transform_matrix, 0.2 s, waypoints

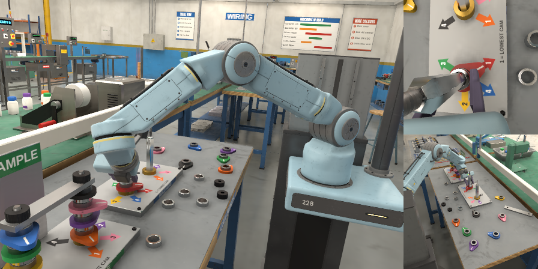R 368 -511 60, -63 -11 -77, -17 98 0, 44. Camera 1038 -144 404, -93 -26 -27, -28 96 6
matrix: -0.755 -0.173 -0.632 0.368 -0.134 0.985 -0.109 -0.511 0.642 0.002 -0.767 0.060; gripper: 0.044

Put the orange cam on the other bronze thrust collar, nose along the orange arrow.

matrix: -0.754 -0.177 -0.633 0.369 -0.139 0.984 -0.110 -0.511 0.642 0.005 -0.766 0.079; gripper: 0.047
